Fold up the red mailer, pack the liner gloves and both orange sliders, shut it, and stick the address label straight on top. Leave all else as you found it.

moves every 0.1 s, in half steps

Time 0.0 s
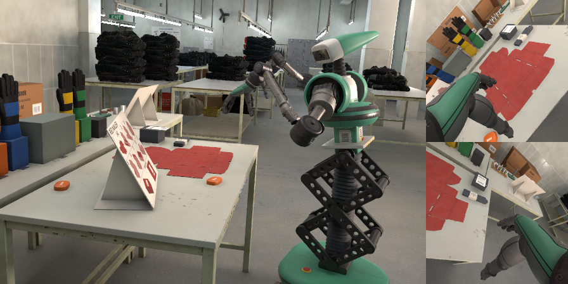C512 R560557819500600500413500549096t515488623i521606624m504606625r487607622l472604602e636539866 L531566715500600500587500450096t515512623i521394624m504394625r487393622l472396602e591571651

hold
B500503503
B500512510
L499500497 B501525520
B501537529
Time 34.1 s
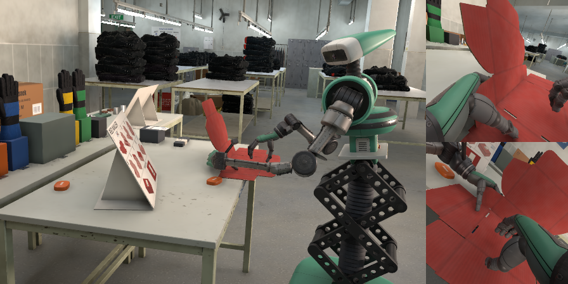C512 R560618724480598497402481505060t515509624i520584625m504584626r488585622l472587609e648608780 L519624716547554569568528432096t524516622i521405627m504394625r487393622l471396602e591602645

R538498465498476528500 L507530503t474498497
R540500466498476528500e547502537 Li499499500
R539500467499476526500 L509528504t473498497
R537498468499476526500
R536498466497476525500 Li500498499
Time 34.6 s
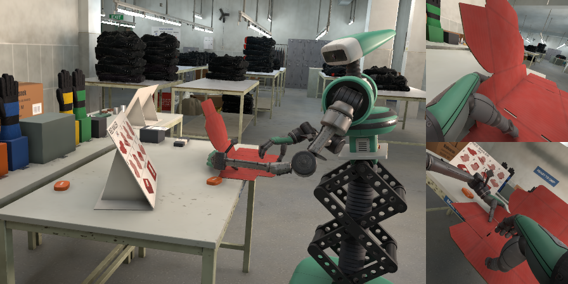C512 R570617715458590489411456484060t515509624i520584625m504584625r488585622l472587609e660609789 L519624716548554569568528432096t525515622i520404627m504394625r487393622l471396602e591602645

R537500467496476527500 Lt474498498i501497499
R534506469496476527500 Li501496499
R529522476495478526500 Lt475498498
R522538481492480527500 Lt475498498
R518550484489478528500 Lt477498498i500501500
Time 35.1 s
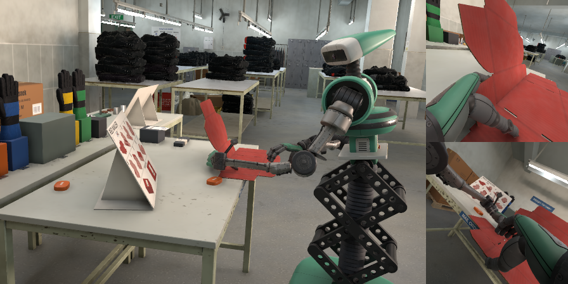C512 R577620708441577477428437471060t515509624i520584625m504584625r488585622l472587609e673608794 L519624716548554569567528431096t526514622i521400626m504394625r487393622l471396602e591602645

R507550490489480524500e552500488
R472536503491488516500e515506483
R447506511494496508500e477506492 Li500501500
R454466510499500502500 Lt478498499i500502501
R469434505503500493500
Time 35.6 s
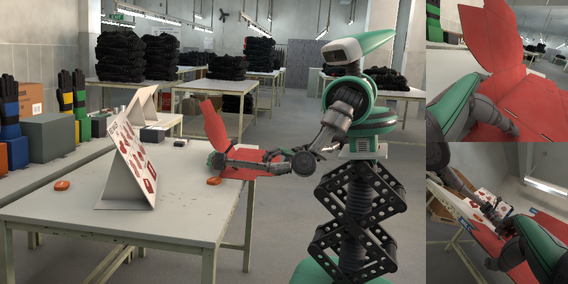C512 R570622707435568466439427469062t516507624i520584625m504584625r488585622l472587609e674608794 L519625716548554569567528432096t527514622i521401626m504394625r487393622l471396602e591602645

R467428505508500484500 Lt479498499i500502501
R454436505513500477500 Lt481499499i500503501
R442452506516500470500t498507500 Li501502500
R433468507518498466500t498508500 Li501501500
R426484508520498465500t497509500 Li501499499
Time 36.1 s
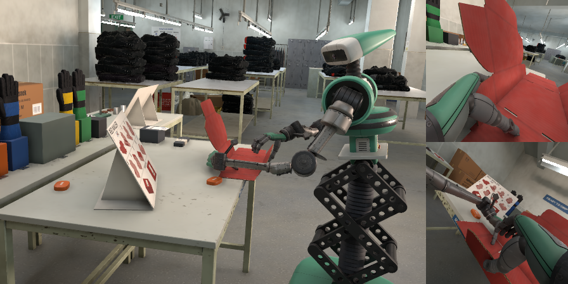C512 R558610709454585476424448461065t517504624i520584625m504584625r488585622l472587609e645596803 L519625716548555569567528431096t527514623i521404626m504394625r487393622l471396602e591602645

R422496511519500469500t497510500 Lt481499499
R421510514514500474500t496511500
R430518514511500481500t496511500e443462485 Lt482500499i500499500
R458514509t496510500 Li499500500
R482504505t496511500 Lt482501499i499501501
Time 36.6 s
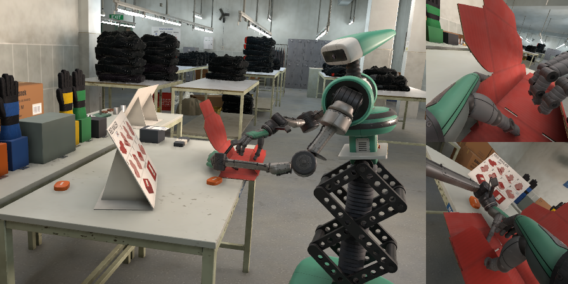C512 R544613711470594484416466457060t516509624i520584625m504584625r488585622l472587609e627586800 L519625716548554569567528431096t528514623i521402626m504394625r487393622l471396602e591602645

Rt496509500
R505498504t496508500 Lt483501499i500502501
R529486509498500504500 Lt483501499
R551474514497500505500t496504500 Lt482502499
R560468523t497501499 Lt482502498i501500499
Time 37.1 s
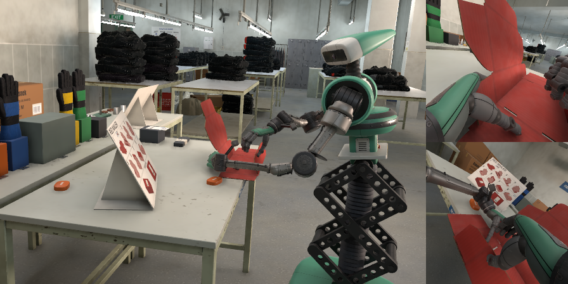C512 R552608713467593483417463458053t513516625i520584625m504584625r488585622l472587609e631586803 L520626716547554570567529432096t532514622i520404627m504394625r487393622l471396602e592602645

R556466530499498502500t498499499 Lt481503498i501499499
R551462537t499497499 Lt480504498
R542464548t500497500e534472551 Lt479505498i500493499
R522482572502498496500t501496500 Li500492498
R506502593504494495500t502496501 Lt480504498
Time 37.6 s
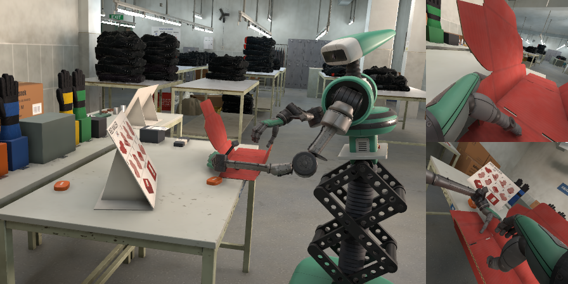C512 R562601727467593483418463457057t513512624i520584625m504584625r488585622l472587609e641581816 L520626717547554570568529432096t532514621i521396625m504394625r487393622l471396602e592603645

R497510602503494495500 Li500497499
R496510604503494495500t502498500 Lt479503498
R496510604503494495500t501499500 Li500496498
R494510603502494496500 Lt478502499
R495510601502494496500 Lt478502499i500499500
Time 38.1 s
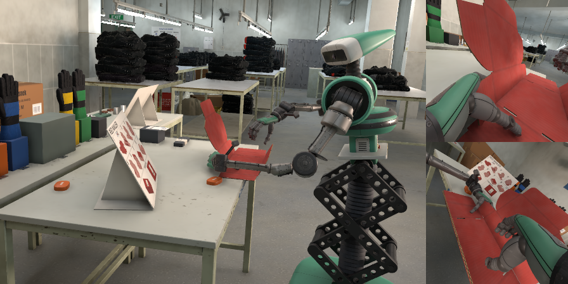C512 R561603755472594483419467451060t515509624i520584625m504584625r488585622l472587609e657568829 L520626717547554570568529433096t532514621i521396625m504394625r487393622l471396602e592603645

R495510601503494495500 Lt478501499
R495510601504494495500 Lt477501499
R495510601504494495500 Lt476501499
R495510601503496495500 Lt476501499
R492512600502494496500 Lt475501498
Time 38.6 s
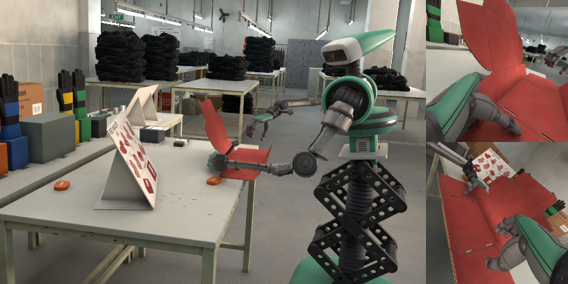C512 R561606782476596484421471446060t515509624i520584625m504584625r488585622l472587609e668559834 L520625717547554570568529432096t531514622i521394624m504394625r487393622l471396602e592603645

R484520596503492495500
R475528592504488495500e482506496 Lt475501498
R464534587504486495500e464514492
R455538583504486495500e449522487 Lt475500498
R445538572504488495500 Lt475500498i500501500
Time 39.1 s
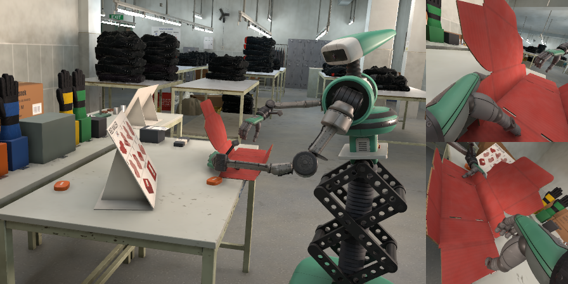C512 R554613804481597484426475438060t515509624i520584625m504584625r488585622l472587609e662562832 L520625717547554570568529433096t530514622i521394624m504394625r487393622l471396602e592602645

R433530559504490495500 Lt476500498
R416522543504494495500 Lt477501498
R417518528 Lt478500498i500499500
R448510512504500500500 Lt479500498
R482504505504500500500 Lt480501499
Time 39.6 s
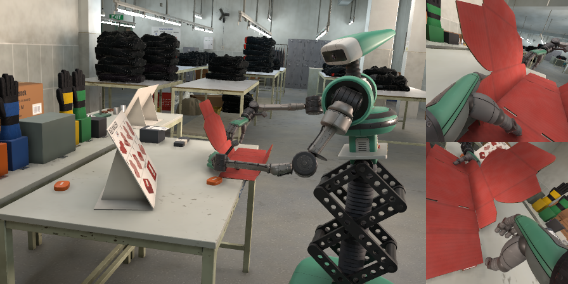C512 R537618814485598485429479433060t515509624i520584625m504584625r488585622l472587609e640566823 L520626717547554570568528432096t532515621i521394624m504394625r487393622l471396602e592602645

R497500503 Lt480501499
Lt482501499
Lt483501499
Re500512496 Lt483501499i500501500
Re501528489
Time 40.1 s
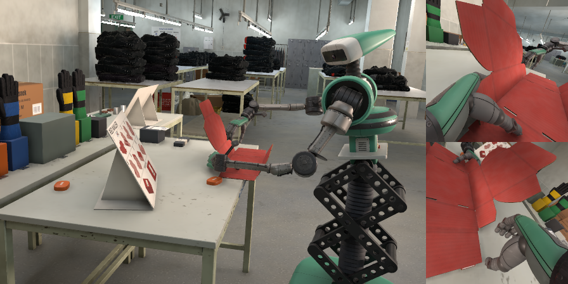C512 R536618814485598486429479433060t515509624i520584625m504584625r488585622l472587609e639567823 L520626716547554570568529432096t533514621i521395624m504394625r487393622l471396602e592602645

Re499534484
Re498536481
Re495534478 Lt482501499
Re493534477
Re490532473 Lt482500500
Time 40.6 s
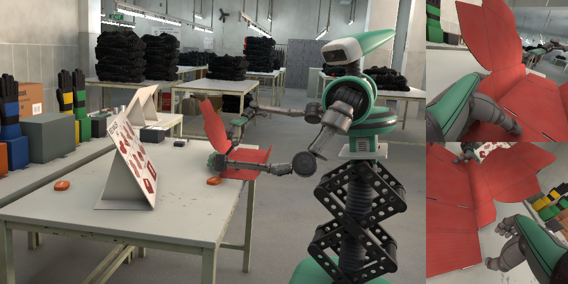C512 R536618814485598486429479433060t515509624i520584625m504584625r488585622l472587609e639576818 L520626716547554570567529432096t533514621i521395624m504394625r487393622l471396602e592602645

Re489532471
Re487530470
Re486528469
Lt483500500
hold
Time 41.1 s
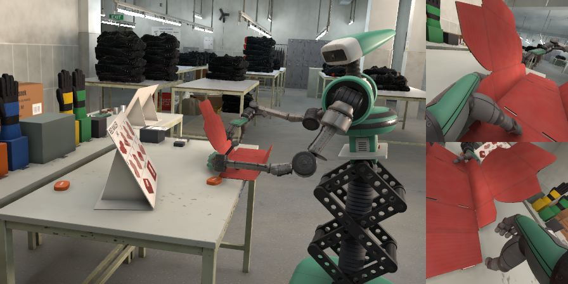C512 R536618814485598486429479433060t515509624i520584625m504584625r488585622l472587609e636583811 L520626716547554570567529432096t533514621i521395624m504394625r487393622l471396602e592602645

R499500502
hold
hold
R480510477500496500500
R468518454500494500500
R490514449500492500500
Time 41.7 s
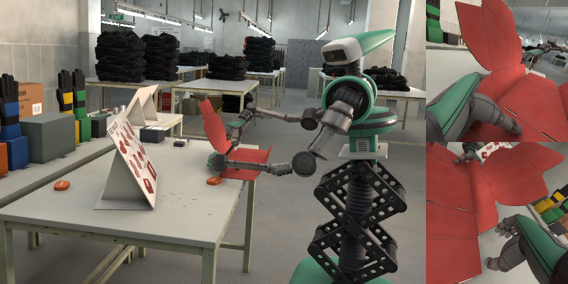C512 R533621808485598485431479431060t515509624i520584625m504584625r488585622l472587609e633583808 L520626716547554570567529432096t533514621i521395624m504394625r487393622l471396602e592602645

R526506459500490500500
R547502464500488500500i501500500 Lt479499500
R549502465500488500500 Lt482499500
R540502457498488499500 Lt482499500
R530502450499486497500 Lt480499500
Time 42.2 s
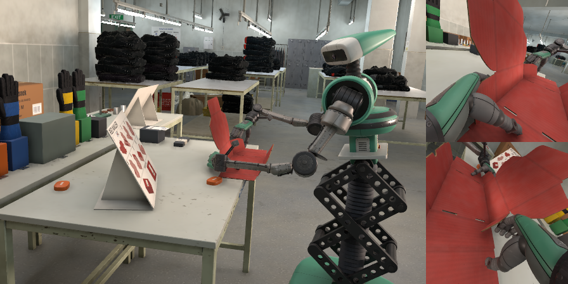C512 R544621797486598484438479424060t515509624i521584625m504584625r488585622l472587609e642589809 L520626716547554570567529432096t533514621i521395624m504394625r487393622l471396602e592602645

R516502441501486498500
R503502440500488500500i501501500
R491502439500488500500
R488502448500488500500 Lt481499500
R514500489500490500500i499500500
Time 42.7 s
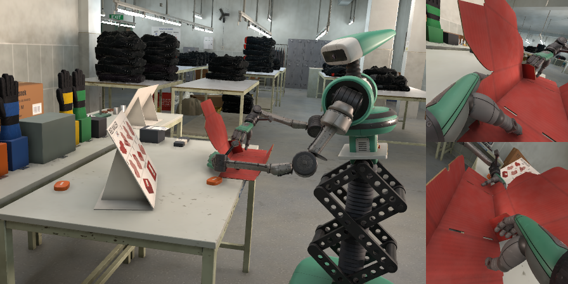C512 R544621783488598483447479418060t515509624i522585625m504583625r488585622l472587609e641592805 L520626716547554570567529432096t533514622i521395624m504394625r487393622l471396602e592602645

R548502531498492499500
R564500556500494500500
R562500562500494500500m500501500
R547498570501492498500
R532498579499492497500 Lt481498500
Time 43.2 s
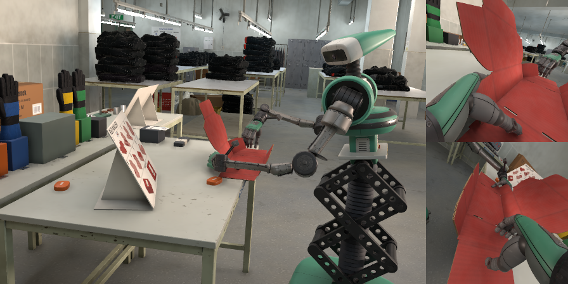C512 R559620799489598482453479414060t515509624i521585625m504585625r488585622l472587609e652592812 L520626716547554570567529432096t533514622i521395624m504394625r487393622l471396602e592602645

R525496584499492497500
R530496578500490500500 Lt481498501
R551498543500492500500
R574500506501494498500 Lt481497501
R588502486501496498500 Lt483497501
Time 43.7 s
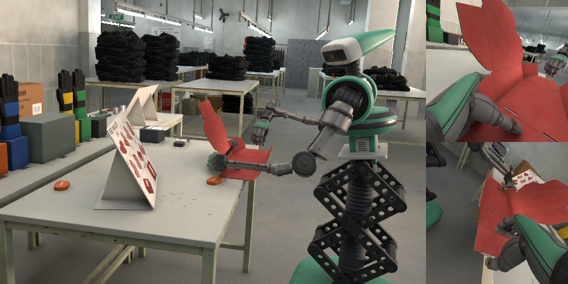C512 R573620810491598481459479411060t515509624i521585625m504585625r488585622l472587609e659589817 L520626716547554570567529432096t533514622i521395624m504394625r487393622l471396602e592602645

R590502482501496498500
R587502483500494500500
R587502483498494499500 Lt485497501
R584502479499494497500 Lt485496501
R574502473e571496489 Lt486496502
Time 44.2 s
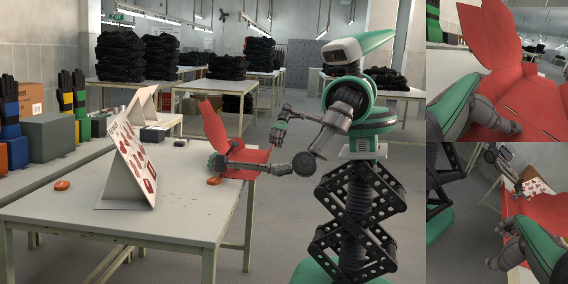C512 R597620805492598481463480409060t515509624i521585625m504585625r488585622l472587609e684589818 L520626716547554570567529432096t534512621i521395624m504394625r487393622l471396602e592602645

R537506449 Lt484495502
R498508428 Lt481493503
R467506438 Lt480493503
R447502462 Lt479493503
R437500484 Lt479492503
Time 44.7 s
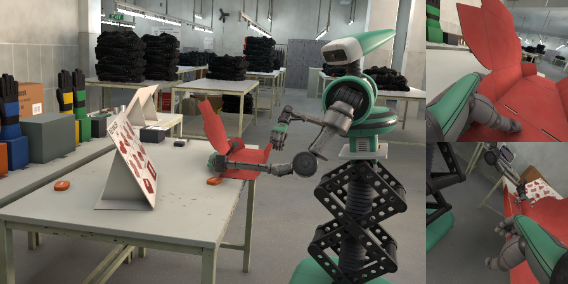C512 R592621792492598481463480409060t515509624i521585625m504585625r488585622l473587609e684592815 L520626716547554570567529432096t534510623i521395624m504394625r487393622l471396602e592602645

R434500491 Lt478493502
R435502488 Lt479494502
R438502476 Lt478495501
R444500463 Lt477497500
R452500451 Lt476498500i501501501
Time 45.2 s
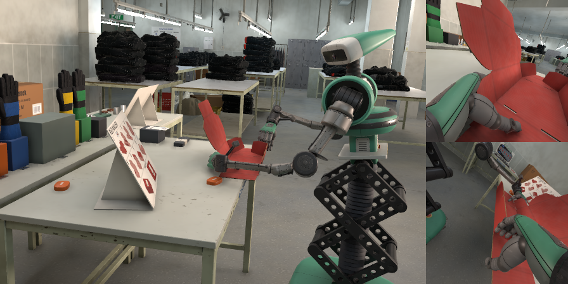C512 R577621785492598481463479410060t515509624i521585625m504584625r488585622l472587609e668595813 L520626716547554570568529432096t533510622i521394624m504394625r487393622l471396602e592603645

R462502443
R471502447 Lt475496500i501501500
R479498493495510496500i500507500
R488496550491520487500i500505500 Lt475496500i500499500
R498494576487524485500i500503500 Lt475496501
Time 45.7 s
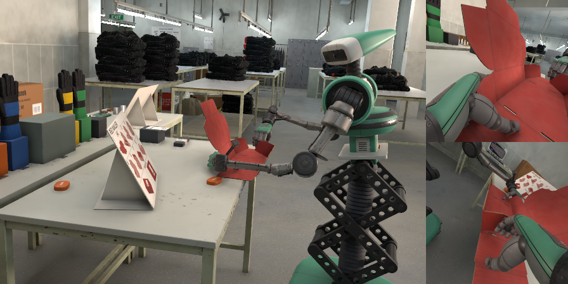C512 R571620785496597477453478414061t515509624i521585625m504585625r488585622l472587609e662596811 L520626716547554570568529432096t531509622i522394624m504394625r487393622l471396602e592602645

R508496574487524485500i501500500 Lt474496501
R518496561486524487500i500499500
R528494550486524487500 Lt475496500
R532494546485524489500 Lt474497499
R531496543485522489500 Lt473497499
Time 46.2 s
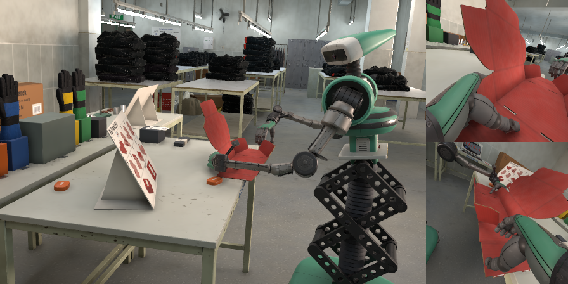C512 R578618798500594466435474429060t515509624i521585625m504585625r488585622l472587609e669594814 L520625716547554570568529432096t531509623i521394624m504394625r487393622l471396602e592602645

R519498526491514491500 Lt473497499
Lt473497499
hold
R496502500 Lt472497499
Lt473497499
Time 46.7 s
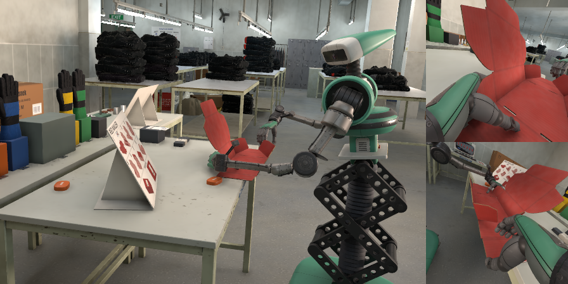C512 R580618801501592462430474434060t515509624i521584625m504585625r488585622l472587609e672593814 L520625716547554570568529432096t531509624i521394624m504394625r487393622l471396602e592603645

Lt475498499
Lt476498499
Lt477499499
Lt478499499i499500500
Lt479499499
Lt479500499i499500500
R500502500498502499500t500497500i500503500m500503500r500503500l500503500 Lt475499498i501500500
R510504502490510498500t500491500i500509500m500509500r500509500l501505499 L502516505501504507500t478500499i501500500
R518504504480520495500t500486500i500514500m500514500r500513500l501508497 L504516506501508507500t479500499
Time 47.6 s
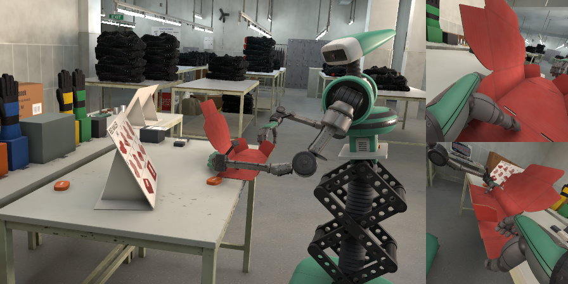C512 R582618801500590457426471439071t515504625i521590626m504590625r488591622l473591609e674594814 L520626717548554569566529431096t532509623i521395624m504394625r487393622l471396602e592602645

R524506505475524493500t500483499i500516499m500517500r500517500l500512495 Lt480500499
R525508503473524492500t500486498i500513498m500514500r500511500l499512494 L504516502502504505500t481501499
R526508501473524492500r500508500l499508496 L502516501t482501499
R525508503475526493500l499503498
R525506503475526493500i500501500l499503498 Li500498499
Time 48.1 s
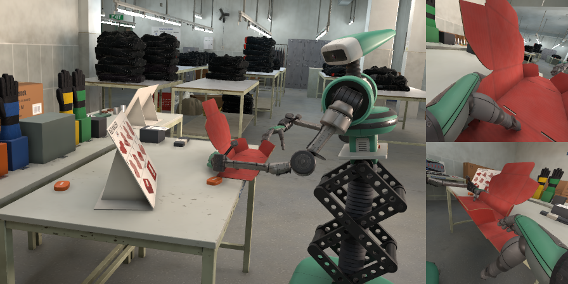C512 R589619801493578438413465466096t515488623i521606624m504606625r487606622l473601604e685597808 L520626717549554568565529430096t533508623i521395625m504394625r487393622l471396602e590602646

R526506501475524493500 Lt481502499
R526508501475524493500
R526508501475524493500 Li501497499
R526508501473524492500 Lt481503498
R526506501473524492500 Li501496498
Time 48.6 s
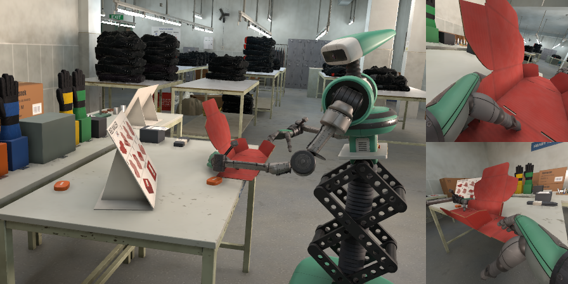C512 R596620801481562424406466496096t515488623i521606624m504606625r487606622l473601604e697600800 L520626717549554568565529430096t533508623i521395624m504394625r487393622l471396602e590602646

R526508501475524493500
R526508501475524493500 L502514501i500497499
R525512498474524495500 Lt480503499
R522518495473524496500
R521524492475526497500 Li500499500
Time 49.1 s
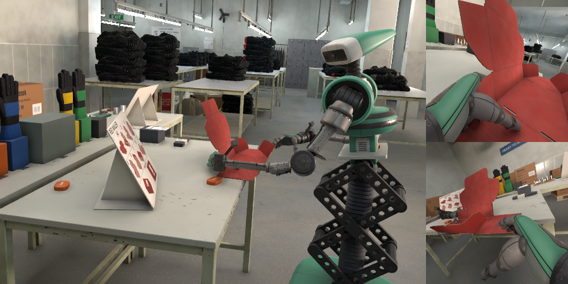C512 R602623800465544417407473525096t515488623i521606624m504606625r487606622l473601604e706602788 L520626717549554568565529430096t533509623i521392623m504394625r487393622l471396602e590602646

R520526490474526499500 Li500502501
R519528487474526499500
R517534488476524500500
R501556487485514500500 Lt481504498
R483576485
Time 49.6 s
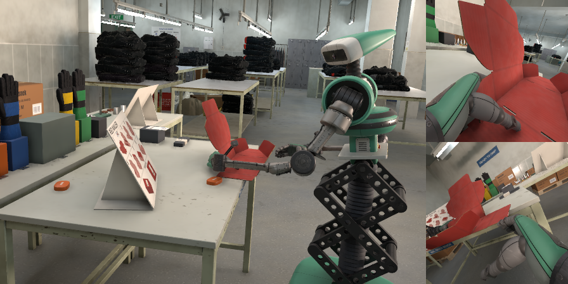C512 R605633797450528418414480547096t515488623i521606624m504606625r487606622l473601604e709604773 L520626717549554568565529430096t533509623i521394624m504394625r487393622l471396602e590602646

R467556489500500500500
R458524496 Lt481505498
R456504500 Lt480505498
R458496500
R473476501501502498500
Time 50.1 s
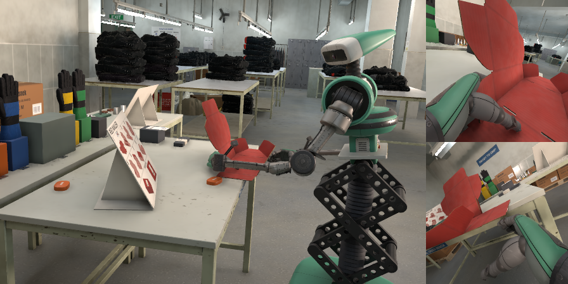C512 R594638796450528418414480546096t515488623i521606624m504606625r487606622l472601604e701608774 L520626717549554568565529430096t533509623i521394624m504394625r487393622l471396602e590602646

R488456501501504498500
R495446497503506499500e528488502 Lt480506497
R494442493506508501500
R493444486508508502500 Lt480507497
R491446481510508502500
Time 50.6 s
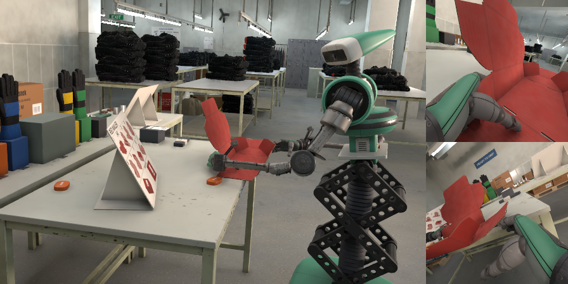C512 R593624795445532423417478551096t515488623i520605624m504606625r487606622l472602604e707606774 L520626717549554568565529430096t533509623i521394624m504394625r487393622l471396602e590602646

R486450474514510502500 Lt480508497
R482454467516510503500i501501500
R480458462519512502500 Lt480509496
R477462459521514503500
R476466456524518505500i502500500 Lt480509496
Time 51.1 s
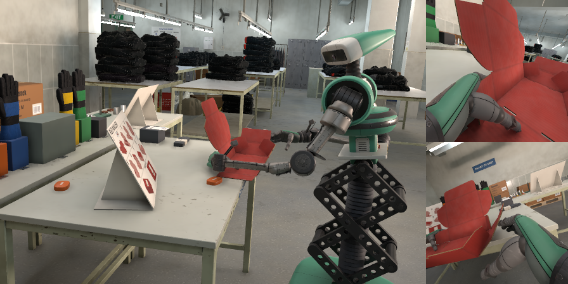C512 R587613786436543437424467555096t515488623i520606624m504606625r487606622l472602604e712603769 L520626718549554568565529430096t533510623i521395624m504394625r487393622l471396602e590602646

R474472455525518507500 Lt480510496i500499500
R473482459522512515500e501500474 Lt480510495
R474494466518504524500e497502492 Lt480511495
R474502470515502525500e489508491
R475504473514502522500i501502499e481512478 L503516497502502505500t480512495
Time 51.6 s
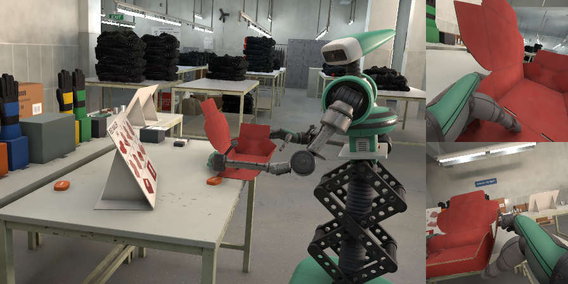C512 R581610778423541451436445554096t515488623i521605625m504606625r488606622l472602604e712603763 L520626718549554568565529430096t533511622i521394624m504394625r487393622l471396602e590602646

R476498471514500509500e493504510 L505514498503506508500
R480494471514500493500e506494558 L509512500505512513500t479513494
R484490473513500486500i501504498e506494560 L510512502504514515500
R487488476512502488500e489508495 L510512502505514513500i500501500
R479488484513502486500i501506498e468522441 L510512502505514513500t479512494
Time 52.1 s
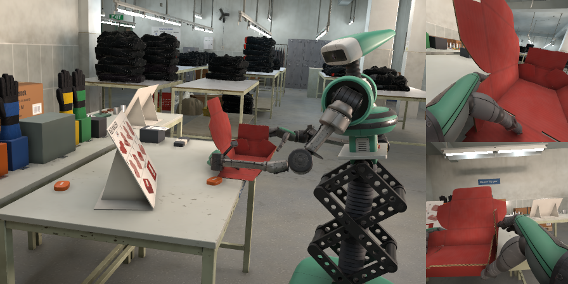C512 R576608771425551457433443548096t515488623i521603625m504606625r487606622l472602603e711604768 L521625718552555565557535425096t534513622i521394624m504394625r487393622l471396602e588601648

R467494489516502485500e450528435 L511512501507516514500
R461494493518502484500i500506498e443526456 L513512501506516516500i501500500
R460498497518502484500t501501501e444524474 L510512502504516515500i501501500
R460496497518504484500i500501500e444522487 L509514500503512512500t478513495i501501501
R459498494518504484500e444518496 Li501502501
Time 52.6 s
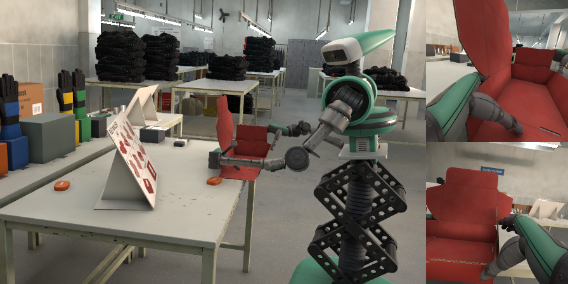C512 R567607770433567467427446541096t515486622i521610623m504606625r488606622l472603603e697611757 L523624719554558561546541421096t535513622i520394624m504394625r487393622l471396602e585599650

R469498497515502487500t501503501i501498501e460512501 L505516498504504506500t478512495
Re479506502 L505518498t480512495i502502500
R496500500503500499500i501497501 Lt481512494i502502500
R496500498t501504501i500497501 Lt482512495i502502501
Ri500496501 Lt481512495i502504501
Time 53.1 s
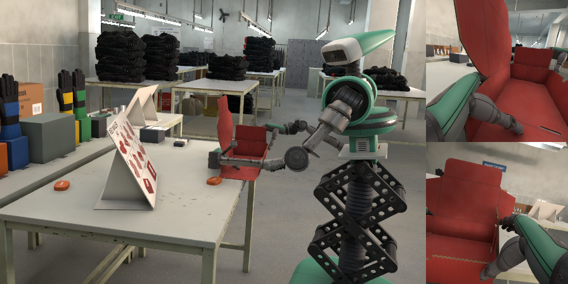C512 R564607770436571471425447539096t515486622i521608623m504606625r488606622l472603603e691613757 L523624719554558561545541421096t535514621i521394624m504394625r487393622l471396602e585599650

Rt500504501i500496501 Li502506502
Lt480512495i501507502
Rt500504501 Lt479512495i501510503
Ri501497501 Lt478512496i501510503
Ri501496501 Lt477511496i501510503
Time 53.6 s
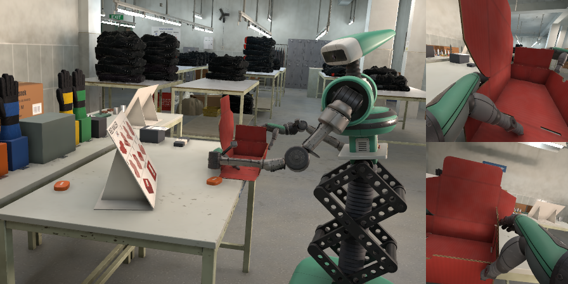C512 R564607770435571471425447539096t515487622i521607623m504606625r488606622l472603603e691613757 L523624719553558561545541421096t535515621i521398625m504394625r487393622l471396602e585599650

Rt500505501i500494502 Lt476510496
Ri500492502 Lt476509496
Rt500506501i500490503 Lt475508496
Rt500505501i501491503 Lt475508496
Ri501492502 Lt474507497i500507501
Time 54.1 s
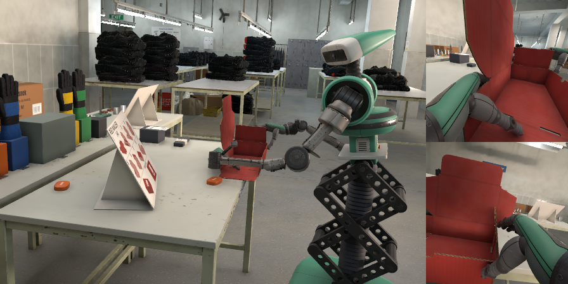C512 R564607770435571471425447539096t515490623i521601626m504606625r487606622l472603603e691612757 L523624719554558561546541421096t534515621i521399626m504394625r487393622l471396602e585599650

Rt500502500i501492502 Lt473506497
Lt473506497i500506501
Lt472506497
Lt471505497i501506502
Lt470505497i501507502
hold
Lt469505496
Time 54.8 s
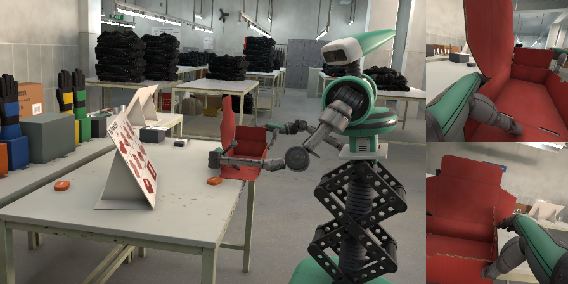C512 R564607770435571471425447539096t515490623i521598626m504606625r487606622l472603603e691612757 L523623719554558561546540421096t533514622i520399626m504394625r487393622l471396602e585599650

hold
Lt468504496i502507501
Ri501496501 Lt468504496
Lt467504496
Lt467504496i502507502
Lt466503496
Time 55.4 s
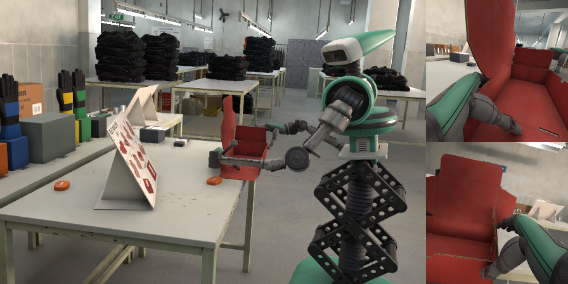C512 R564607770435571471425447539096t516490623i521598626m504606625r488606622l472603603e691612757 L523623719554558561546540421096t532515622i521400626m504394625r487393622l471396602e585599650

Ri500497501 Li502508502
Ri500497500 Li502509502
Lt465503495
Ri501498500
hold
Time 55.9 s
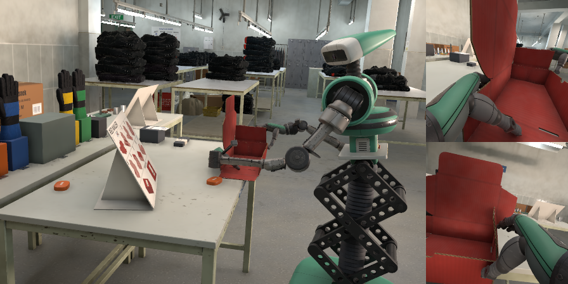C512 R564607770435571471425447539096t516490623i520598626m504606625r488606622l472603603e691612757 L523623719554558561546540421096t531515622i521401626m504394625r487393622l471396602e585599650

Lt465502495i501508502
Ri501496501
R494500495509502500500e501500503 L503522497505506509500i501507501
R490496489522504499500e499500502 L504522500504508511500t465502495
R486494483531504499500e497500503 L504522500503510512500i501506501
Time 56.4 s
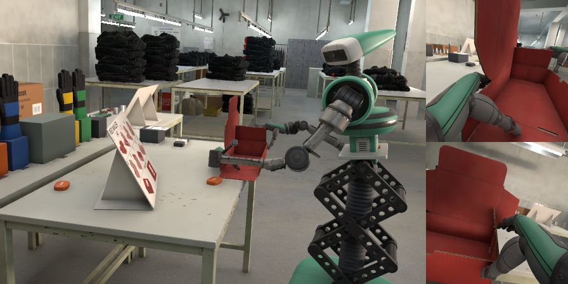C512 R564606769435573480425444535096t516490623i520597626m504606625r488606622l472603603e691612757 L524623719554559559544540420096t530515622i521402626m504394625r487393622l471396602e585599650

R485492480535504501500i501497501e494500504 L504522500503510512500t466502495i500507501
R485496480534500498500e494502513 L504522500504510511500t467503496i501508502
R487498481533496495500e490504526
R487500481534496494500i503500500e487504534 L504524500t468503495
R490502480533496491500e484504539 Lt469504496i503506501
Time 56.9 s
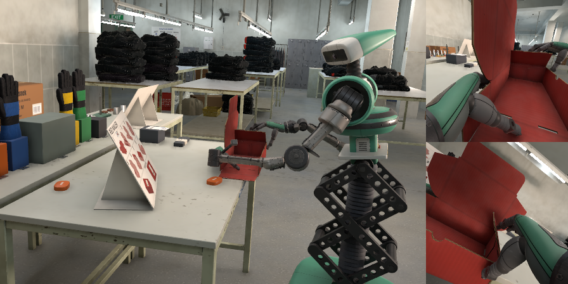C512 R562606766438579503423439517096t514489622i520596627m504606625r488606622l472603603e689613762 L524623719554561558542541419096t531514622i519402626m504394625r487393622l471396602e584598650

R490502480531494490500i503501500e479504545 Lt469504496i504506501
R486504483530494487500i503501500e470504550 Li504505501
R485508484527494484500e463502542 Lt468504495
R487508485527492479500t502502501e456502528
R485512489521496474500i502501500e445504523 Li504506501
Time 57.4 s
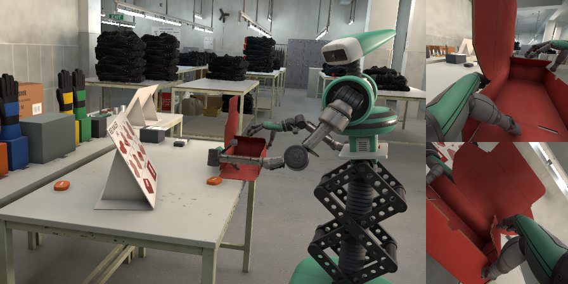C512 R561607763450584521414449497096t515489623i522598626m504606625r488606622l472603603e682614772 L524623719554561558541540418096t531514622i520401626m504394625r487393622l471396602e584598650

R481514493512500470500i501501500e433502526
R481516498506504468500t501503501e427496530 Lt468504495
R482518501504504467500e426490532 Li504507502
R484520501502504466500e427488530
R486520502501502465500i499500500e428484528 Li504508502
